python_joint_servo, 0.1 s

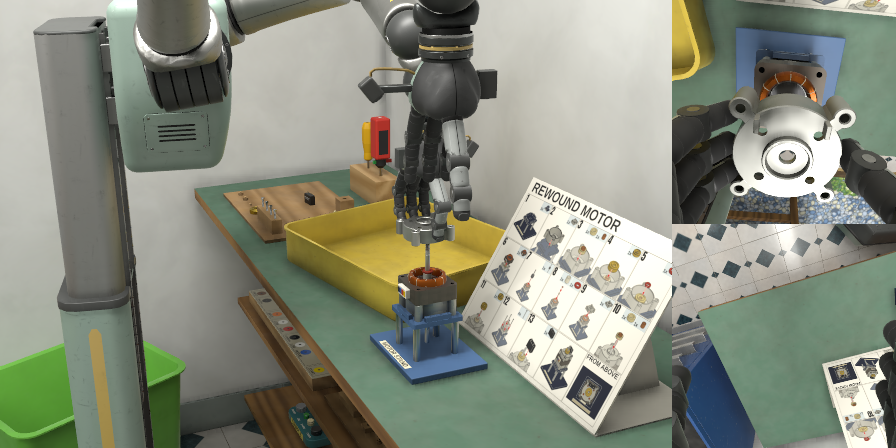R joints 8 133 -14 105 -73 40 13, 362 -560 1228, 0 0 -100, 0 100 0, 126, tips 0 -75 145, 23 74 147, 0 74 147, -23 74 147. L joints 108 -14 -107 83 -71 21 -69, 439 -152 1042, -1 0 -100, 22 -97 0, 66, tips 0 44 145, 23 -38 146, 0 -39 146, -23 -38 146. Torso joints 815. Base. Camera 104 -1530 1528, 13 94 -32, 99 -14 -3
right.servo_j([0.137, 2.324, -0.242, 1.837, -1.281, 0.698, 0.224])
right.gripper.move(0.126)
right.move_thumb(0.000, -0.075, 0.145)
right.move_index(0.023, 0.074, 0.147)
right.move_middle(0.000, 0.074, 0.147)
right.move_ring(-0.023, 0.074, 0.147)
left.servo_j([1.894, -0.239, -1.868, 1.457, -1.231, 0.359, -1.207])
left.gripper.move(0.066)
left.move_thumb(0.000, 0.044, 0.145)
left.move_index(0.023, -0.038, 0.146)
left.move_middle(0.000, -0.039, 0.146)
left.move_ring(-0.023, -0.038, 0.146)
torso.move(0.815)
base.move(0.000, 0.000, 0.000)

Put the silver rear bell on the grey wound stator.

left.servo_j([1.865, -0.251, -1.891, 1.437, -1.218, 0.336, -1.199])
left.gripper.move(0.050)
left.move_thumb(0.000, 0.021, 0.141)
left.move_index(0.023, -0.026, 0.145)
left.move_middle(0.000, -0.026, 0.145)
left.move_ring(-0.023, -0.026, 0.145)
